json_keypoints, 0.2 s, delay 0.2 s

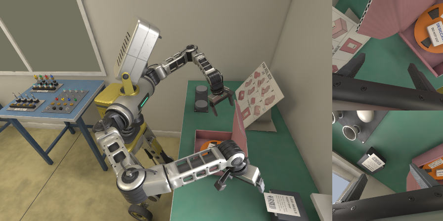R 600 -208 224, 36 18 -91, -89 36 -28, 100. L 478 230 188, 34 5 -94, -67 -69 -28, 100. Base. Camera 492 -593 858, -31 70 -64, 93 35 -8
{"right": {"points": [556.5, -229.4, 334.2, 653.1, -229.5, 241.3, 546.8, -186.3, 207.6]}, "left": {"points": [437.6, 223.7, 301.1, 438.0, 188.3, 171.7, 518.2, 271.1, 204.9]}, "base": [0.0, 0.0, 0.000]}

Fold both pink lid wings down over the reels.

{"right": {"points": [590.1, -217.1, 326.8, 683.7, -219.6, 230.9, 588.8, -149.6, 211.0]}, "left": {"points": [482.7, 291.3, 320.7, 503.2, 231.5, 202.4, 564.0, 332.9, 222.5]}, "base": [0.1, 0.1, 0.000]}
